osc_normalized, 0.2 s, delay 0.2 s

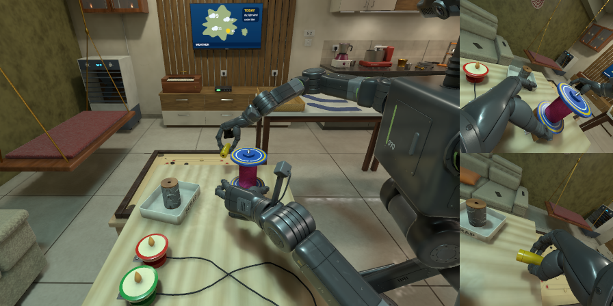R 560 -230 122, 17 18 -97, 97 -20 13, 21, tips 15 27 124, 24 64 126, 6 64 125, -10 41 58, -21 40 52. L 463 57 154, -2 -93 -38, -100 2 0, 96, tips 15 12 123, 24 -106 124, 6 -107 125, -10 -40 66, -21 -39 60. Base. Camera 422 574 537, 13 -87 -47, -99 -15 0

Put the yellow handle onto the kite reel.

[0.003, 0.000, 0.153, -0.198, -0.036, 0.081, 0.88, 0.000, 0.000, 0.000, 0.000, 0.000, 0.000, 0.000, 0.000, 0.000, 0.000, 0.000, 0.000, -0.002, 0.005, -0.006, 0.000, 0.000, 0.000, 0.000, 0.000, 0.000, -1.00, 0.000, 0.000, 0.000, 0.000, 0.000, 0.000, 0.000, 0.000, 0.000, 0.000, 0.000, 0.000, 0.000, 0.000, 0.000, 0.000, 0.000, 0.000]
